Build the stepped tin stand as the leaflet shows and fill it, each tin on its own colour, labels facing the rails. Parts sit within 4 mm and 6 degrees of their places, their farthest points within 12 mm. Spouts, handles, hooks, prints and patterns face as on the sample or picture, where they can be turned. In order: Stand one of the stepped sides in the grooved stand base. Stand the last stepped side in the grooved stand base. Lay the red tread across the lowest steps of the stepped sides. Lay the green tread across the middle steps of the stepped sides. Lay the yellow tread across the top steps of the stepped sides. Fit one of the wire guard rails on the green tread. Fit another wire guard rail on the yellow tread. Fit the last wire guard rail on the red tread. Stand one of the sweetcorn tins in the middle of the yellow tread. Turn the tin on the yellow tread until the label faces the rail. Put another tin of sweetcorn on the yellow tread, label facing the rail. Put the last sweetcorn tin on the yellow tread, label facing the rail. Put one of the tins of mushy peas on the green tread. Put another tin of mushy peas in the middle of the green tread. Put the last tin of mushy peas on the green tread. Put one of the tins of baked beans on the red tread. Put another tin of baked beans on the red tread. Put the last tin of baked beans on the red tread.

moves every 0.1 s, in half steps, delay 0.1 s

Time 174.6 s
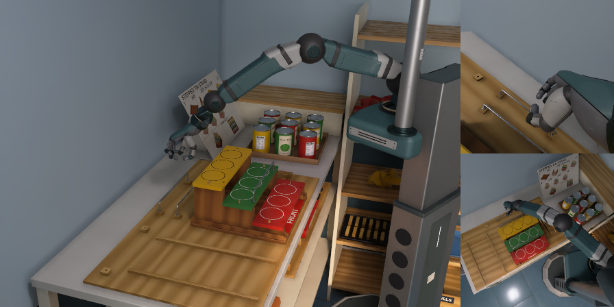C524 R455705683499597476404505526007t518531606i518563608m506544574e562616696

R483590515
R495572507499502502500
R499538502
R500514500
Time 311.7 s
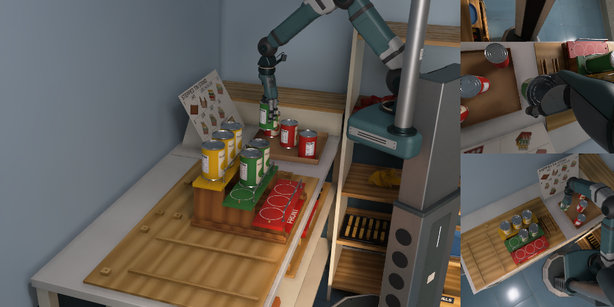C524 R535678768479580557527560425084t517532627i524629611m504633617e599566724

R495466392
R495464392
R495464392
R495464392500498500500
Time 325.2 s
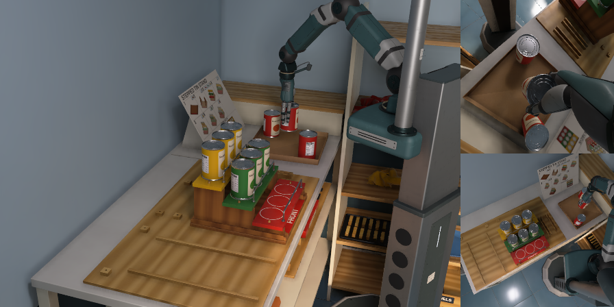C524 R566693814520580557473560425082t517535626i524631610m504634617e604580752

R501436425500504500500
R500456407498504499500
R499474398498504499500
R501484392498504499500
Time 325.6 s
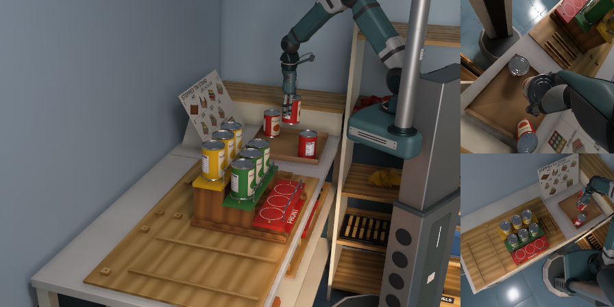C524 R565683796521580557471560426082t517535626i524631610m504634617e607568740

R503492389498504499500
R502496386498504499500
R500500385498504499500
R500500385498504499500
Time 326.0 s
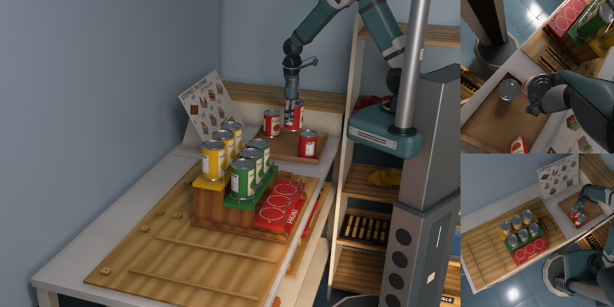C524 R566682772522580556469560426082t517535626i524631609m504634617e609561728

R502500386498504499500
R501500388498504499500
R501500388
R502500386500504500500
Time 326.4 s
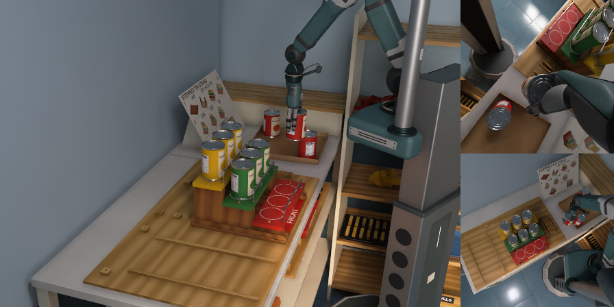C524 R566683749524580555468560427082t517535626i524631609m504634617e611557717

R502500386500504500500
R500500385499504497500
R499500387501504498500
R500502385500504500500
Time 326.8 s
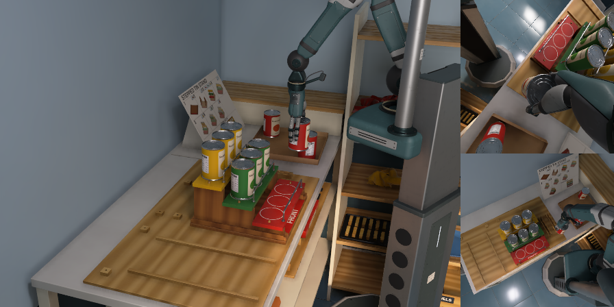C524 R566683725526580554466560428082t517535626i524631609m504634617e613555707

R499500387500504500500
R502500386500504500500
R499500387500504500500
R499500387500504500500
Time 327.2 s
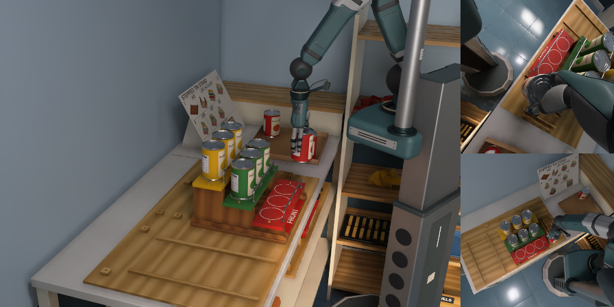C524 R566683701527580554464560429082t517535626i524631609m504634617e613554699

R497500386500504500500
R497502388500504500500
R490504390499504502500
R480504396499504502500
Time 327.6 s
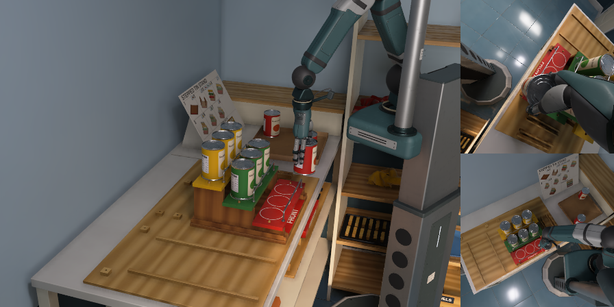C524 R565684678529580553463561430082t517535626i524631609m504634617e611556689

R465508407
R450514423499504502500
R433518448
R424518475
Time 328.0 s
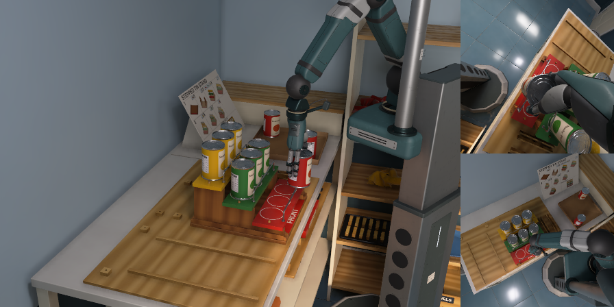C524 R556687662530580553461561431082t517535626i524631609m504634617e602562681

R427518498
R442514510
R466506510
hold
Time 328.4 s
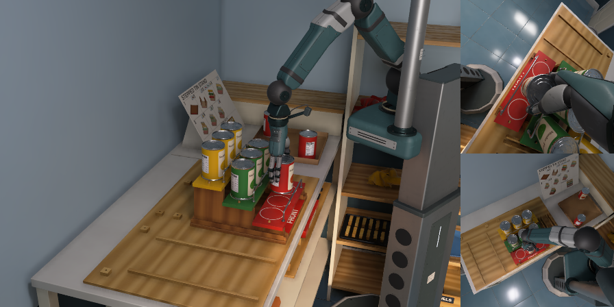C524 R543690662530580552461561431082t517535626i524631609m504634617e594568680

R500498500
hold
hold
R502496501499504502500
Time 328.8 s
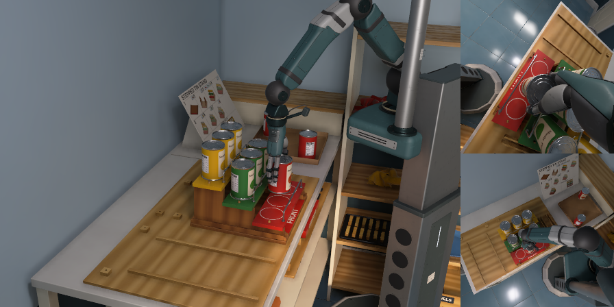C524 R543690662530580552461560431082t517535626i524631609m504634617e594568680

R504498502499508502500
R506508502499508502500
R504520502500506500500
R502532501
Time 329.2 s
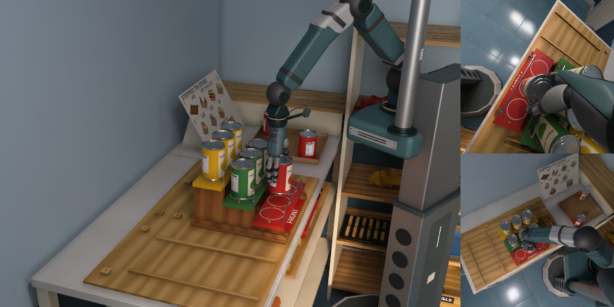C524 R544692663532580551457560433082t517535626i524631609m504634617e593569680

R500538500
R500536500
R500528500
R500520500
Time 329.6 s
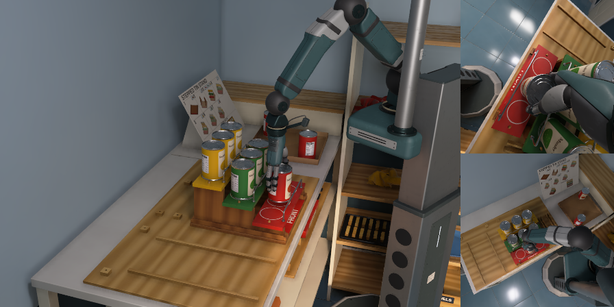C524 R544700663533580551457560433082t517535626i524631609m504634617e589573678

R503514499
hold
R500500500
hold
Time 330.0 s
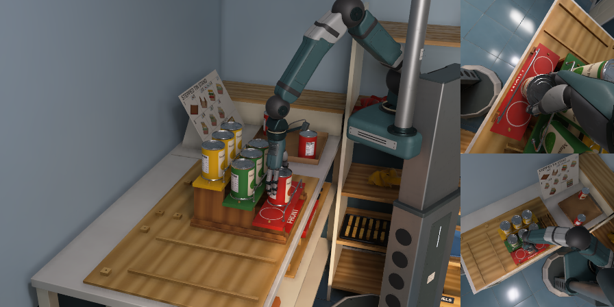C524 R544702662533580551457560433082t517535626i524631610m504634617e588574678

hold
Rt501499500i501505495m500509494
Rt501476501i502506494m500513490
Rt506474500m500511492
Rt508469498i503507492m500504497
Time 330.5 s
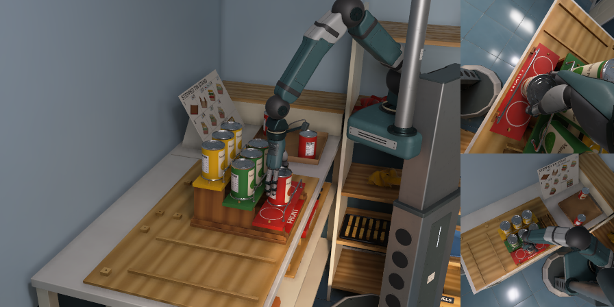C524 R544702662533580551457560433096t518523628i525636605m504644610e588574678

R502502501t503467494i501507492m500500501
Rt498471493i500504496
Rt496485496
Ri500499502
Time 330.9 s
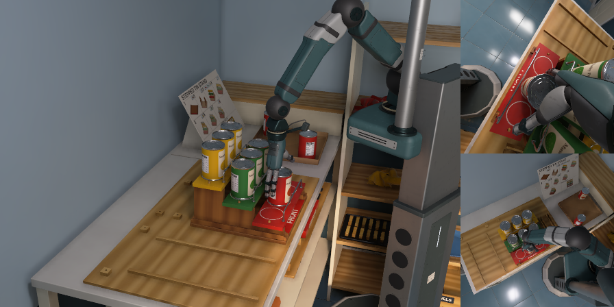C524 R544702663532580550457560433096t521485622i526642598m504646609e588574678

Rt499502501m501500500
Rt500503501
hold
hold
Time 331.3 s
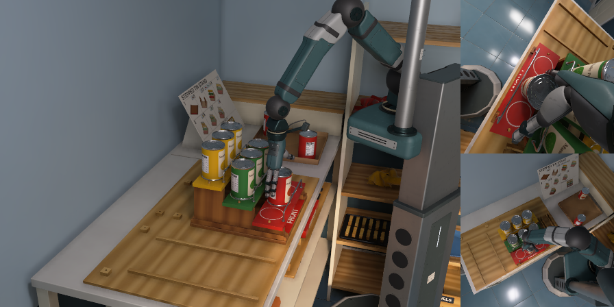C524 R544702663532580550457560433096t520486622i526642599m504645609e588574678

R500470500t500501501
R499436497
R501408498
R502394501
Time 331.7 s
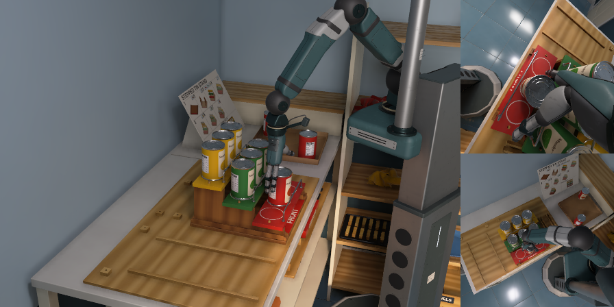C524 R544694662532580550456560433096t520487623i526641600m504645609e594568680

R500388506500504500500
R500390515501508498500
R504404538501518498500
R505424561501528498500
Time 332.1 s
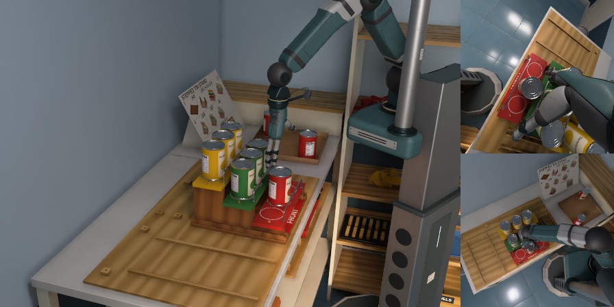C524 R544671664534580549454560434096t520487623i526641600m504645609e606559686

R508454575501534498500
R508480581500538500500
R508500581500538500500
R508510581501538498500
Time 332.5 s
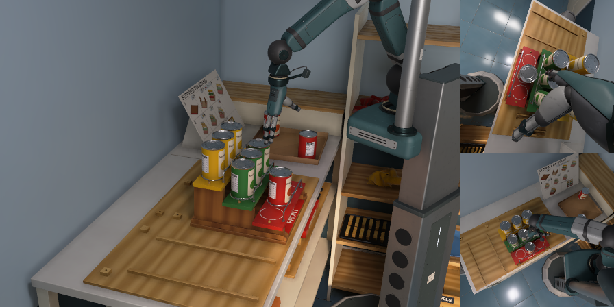C524 R546663680545580539438560448096t520487623i526641600m504645609e611555694

R507514583501538498500
R505516582500538500500
R506518580500538500500
R508518579500538500500
